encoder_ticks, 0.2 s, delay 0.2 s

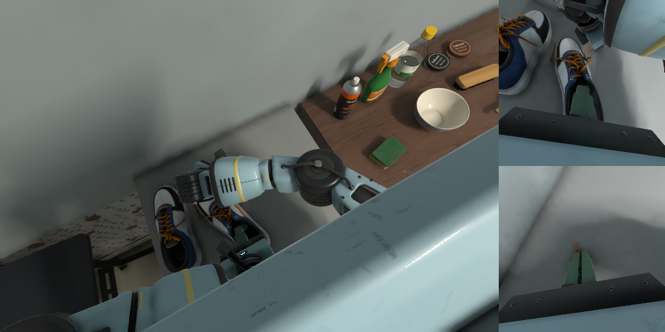R joints 95 -4 -90 52 -134 98 122, 604 -60 16, 25 -49 -83, -90 -45 -1, 3. L joints 130 7 -122 134 -137 81 131, 398 15 114, 68 -12 -73, -15 -99 2, 0. Torso joints 438. Base. Camera 307 -37 744, 33 -11 -94, -59 -80 -11
3125,2000,1027,2644,520,3162,3436,3,3524,2131,665,3571,485,2973,3538,0,438,0,0,2048

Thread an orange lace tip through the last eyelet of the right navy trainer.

3125,2000,1027,2644,520,3162,3436,6,3524,2131,665,3571,485,2973,3538,0,438,0,0,2048
